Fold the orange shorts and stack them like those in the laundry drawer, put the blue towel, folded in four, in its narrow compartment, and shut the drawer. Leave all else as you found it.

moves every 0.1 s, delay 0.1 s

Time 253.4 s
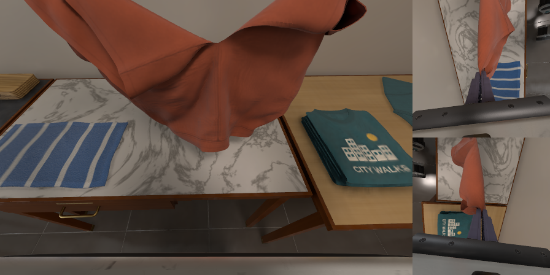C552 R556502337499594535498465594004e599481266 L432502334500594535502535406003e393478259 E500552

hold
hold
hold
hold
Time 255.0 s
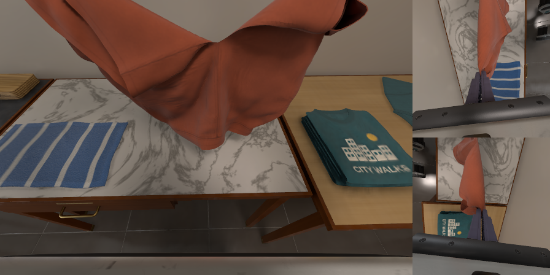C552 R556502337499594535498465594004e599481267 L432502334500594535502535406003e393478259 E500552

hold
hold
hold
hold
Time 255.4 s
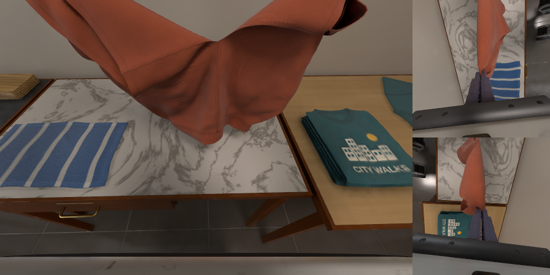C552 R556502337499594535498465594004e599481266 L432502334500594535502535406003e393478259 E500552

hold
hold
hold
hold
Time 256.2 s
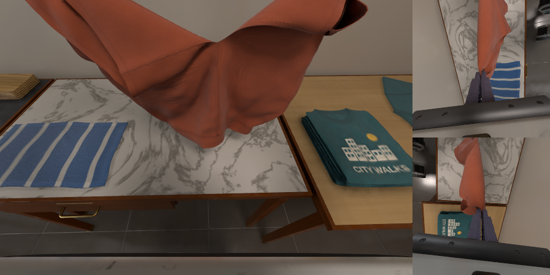C552 R556502337499594535498465594004e599481267 L432502334500594535502535406003e393478259 E500552

hold
hold
hold
hold
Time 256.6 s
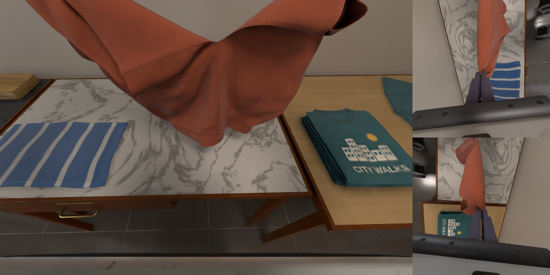C552 R556502337499594535498465594004e599481267 L432502334500594535502535406003e393478259 E500552

hold
hold
hold
hold
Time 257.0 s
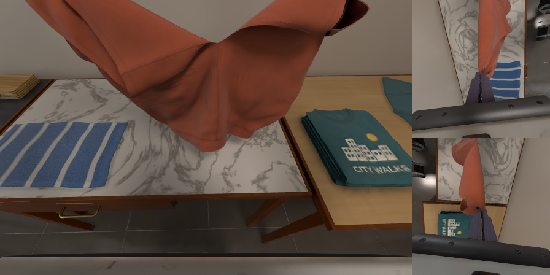C552 R556502337499594535498465594004e599481267 L432502334500594535502535406003e393478259 E500552

hold
hold
hold
hold
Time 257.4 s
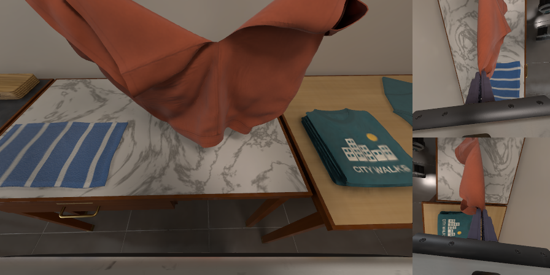C552 R556502337499594535498465594004e599481267 L432502334500594535502535406003e393478259 E500552

hold
hold
hold
hold
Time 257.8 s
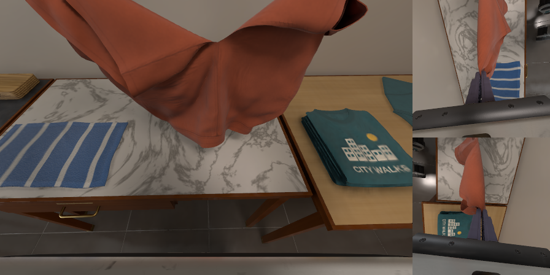C552 R556502337499594535498465594004e599481267 L432502334500594535502535406003e393478259 E500552

R501504492 L503505492
R502509483 L506509483
R503511479 L508510479
R503510479 L508510479
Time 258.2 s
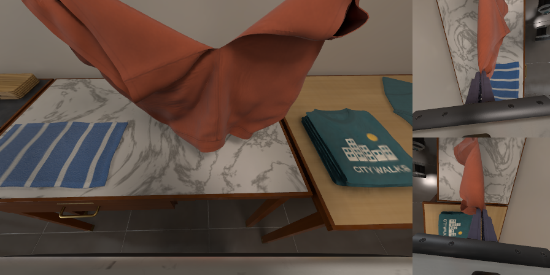C552 R557504333500594535498465594004e602482265 L433505331500594535502535406003e391479258 E500552

R502511480499500500500 L508511480499500500500
R502511480 L507512480
R502511480499500501500 L507512480
R502512482 L507512482e494501492
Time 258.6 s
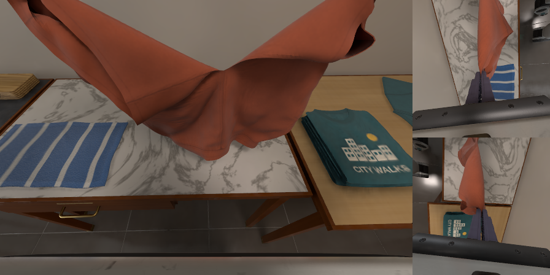C552 R558509324500594535498465594004e608485261 L436509322499594535502535406003e386480254 E500552

R501516495 L505516495e497501497
R500522509 L501522509
R499526517 L499526517
R499525518e501506506 L499526518
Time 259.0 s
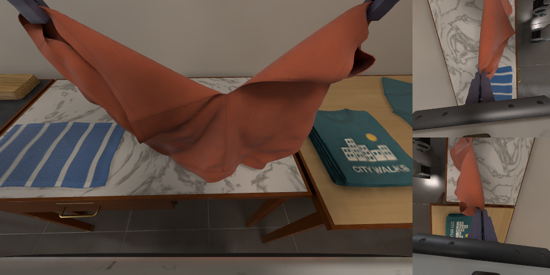C552 R558517322499594534498466594004e612489260 L438517320499594535502535406003e384482253 E500552

R500524516e501506505 L500524516
R500524515e501508506 L500524515
R500525516e501509507 L499525516
R500524516 L499525516
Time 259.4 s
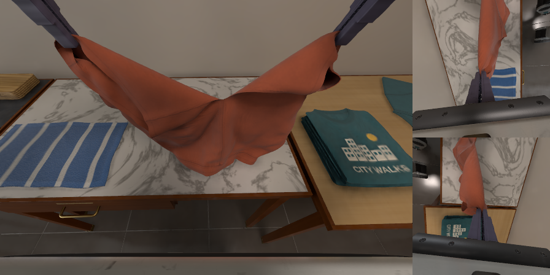C552 R558528329499594534498466594004e613492262 L438528327500594534502534406003e383486257 E500552

R500524516 L499524516
R499524516 L500524516
R499525518501500500500 L500525517501500501500
R500526519 L499525519502500501500
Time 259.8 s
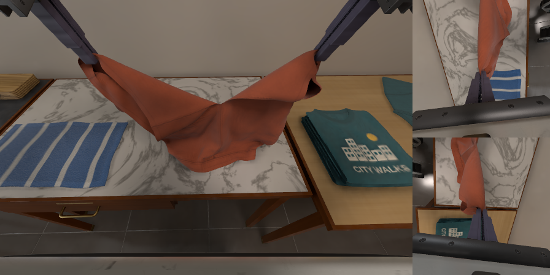C552 R558539336499594534498466594004e613496266 L438539334500594534502534406003e383489262 E500552

R500526519502500500500 L499525520502500500500e501506509
R499525520503500500500 L499526520e502505509
R499525520 L500525519502500500500
R500525520502500500500 L500526520502500500500
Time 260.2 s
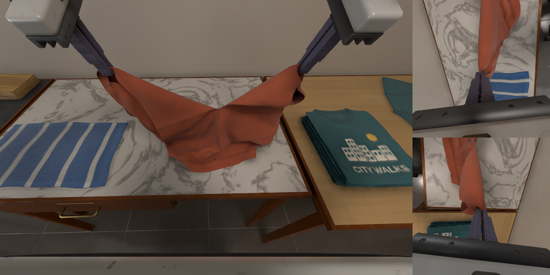C552 R558551345499593536498464593004e612500270 L438550342499593536502536407003e384492266 E500552

R500525520503500500500 L499525520502500500500
R500525520 L499525520502500500500
R499525520502500501500e495507509 L500525519503500500500
R499526520502500501500 L499526520
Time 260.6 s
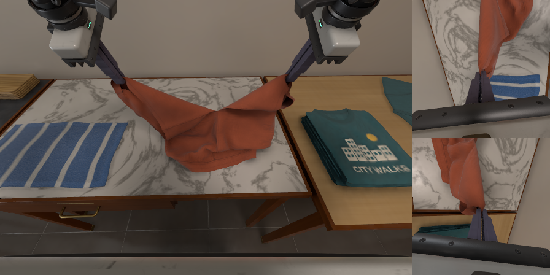C552 R558562354500593538498462592004e611505275 L437562351499593538502538407003e386496272 E500552

R500525519503500500500 L499525520502500500500
R500525519 L499525520502500500500
R500526520502500500500 L500525519502500500500
R499526520502500500500 L499525520502500500500e507509511
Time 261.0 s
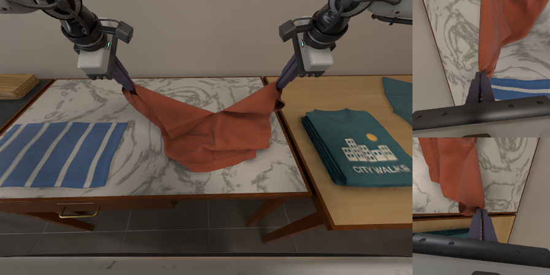C552 R557573362499591540498460591004e608508279 L437573360499592540502540408003e388501277 E500552

R499524520503500500500 L500525520503500500500e508509511
R499523520503500500500 L500524520503500500500e507511511
R499523520503500500500 L500523520503500500500e508512512
R500524520503500501500 L499523520503500500500e508512511
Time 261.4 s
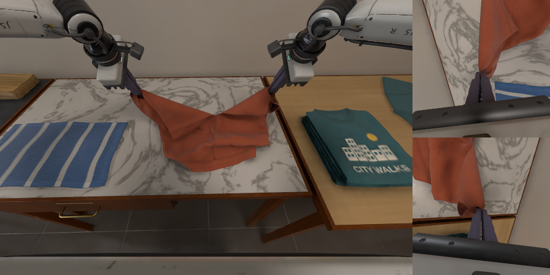C552 R557584371499590543498457590004e604513284 L437584368499590543502543410003e392505283 E500552

R500524520503500501500 L499524520503500500500e508514511
R500523520503500500500 L499524520503500500500e509515512
R499523520503500500500 L500524520e511515512
R500524520503500500500 L499523520503500500500e510516511
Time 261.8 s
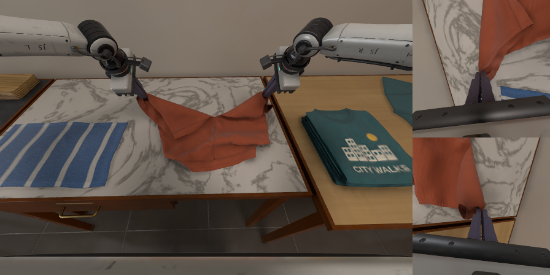C552 R557595380499589546498454589004e600519289 L437595377498589546502546411003e396512288 E500552

R500524520503500500500 L500523520503500500500e511517511
R499523520503500500500 L500523520503500500500e512516510
R499523520503500500500 L500524520503500500500
R499524521503500500500 L499524520503500500500
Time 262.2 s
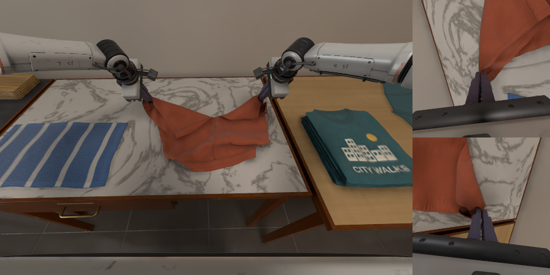C552 R557605389499587549498451587004e594526293 L437605386498587549502549413003e401519293 E500552

R499524521503500500500 L499523521503500500500
R499522519503500500500 L500522519503500500500
R500513511 L500514511
hold
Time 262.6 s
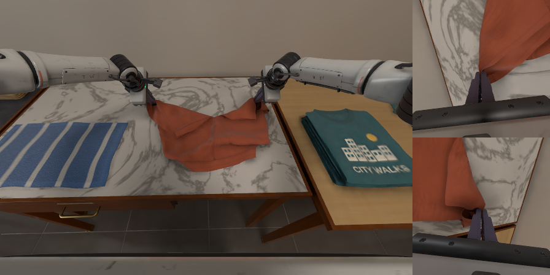C552 R556616397499586552498448585004e586535297 L437616395498585552502552415003e408528297 E500552

R501499500501500500500
hold
hold
hold
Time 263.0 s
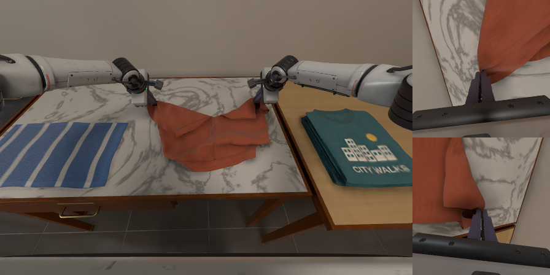C552 R557617398499585553498447585004e586536297 L437617396498585553502553415003e408529298 E500552

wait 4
R500498500 L500498500
R499486498 L500486498
R499472496 L501472496
R499464495 L502464495
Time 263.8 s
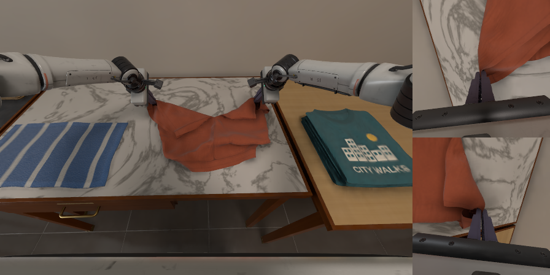C552 R557615398499585553498447585004e587534297 L437615395498585553502553415003e408528297 E500552

R499465494 L501465495
R498466495 L501466495
R499466495 L501466495
R499465495 L502466495
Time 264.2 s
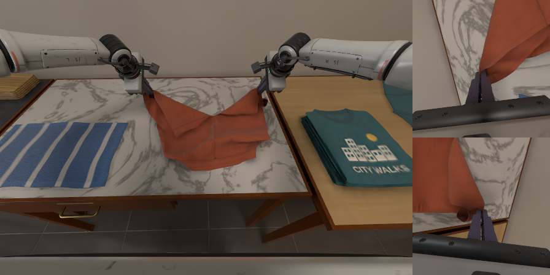C552 R556598395499585553498447585004e592524294 L437597393498585553502553415003e403517294 E500552

R498466494 L502466495e497481493
R498466493501500500500e505480494 L502465493e496480492
R497465492e506479493 L503465491e495481490
R496465491501500501500e506481492 L503465491501500499500e494482490
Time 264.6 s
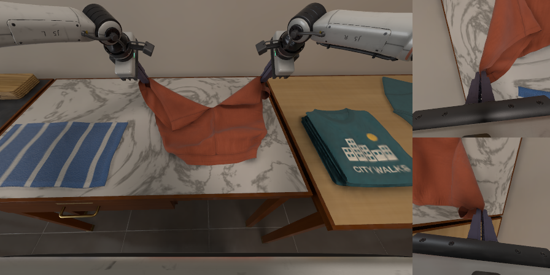C552 R555584393499585553498447585004e593518292 L438584390498585553502553415003e402511291 E500552

R496466491501500501500 L503466491
R497465491501500500500 L503466491501500500500
R497465491 L503465491
R496465491502500500500 L503466491501500500500
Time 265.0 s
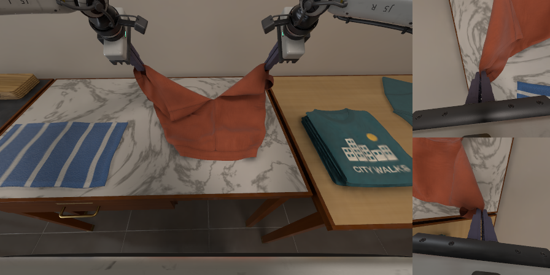C552 R554569389498584554498446584004e596510289 L439569386499584554502554416003e399503287 E500552

R496465491 L503466491502500500500
R497465490 L503466491
R497465490501500500500 L503465491501500500500
R497466491 L503465491501500500500
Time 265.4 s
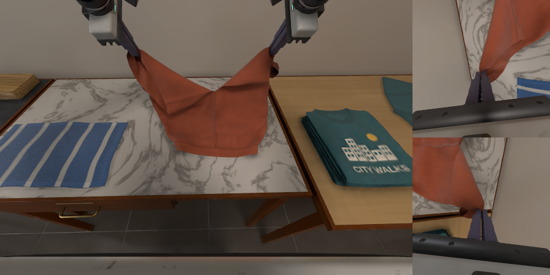C552 R552554385498583556498444583004e597504286 L441554382499583556502556417003e398498283 E500552

R496466492502500500500 L503465491501500501500
R496466494502500500500 L503466494502500500500e504485492
R497466497503501500500 L502467498502500500500
R497466499503501500500 L501467499503500500500
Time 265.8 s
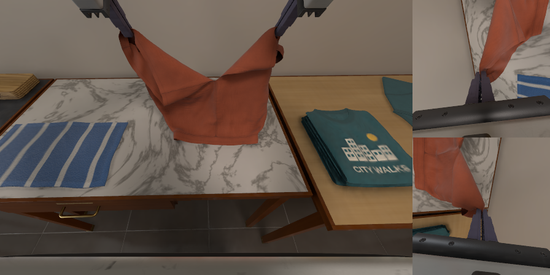C552 R551539381498582558498442582004e596498283 L442539379499582558502558418003e399492280 E500552

R497467499503500500500 L502467499503500500500
R497467499503500500500e494486495 L502467499503500500500
R498466499503500500500e493485495 L503467499503500500500
R497467498503500500500 L502467498503500500500
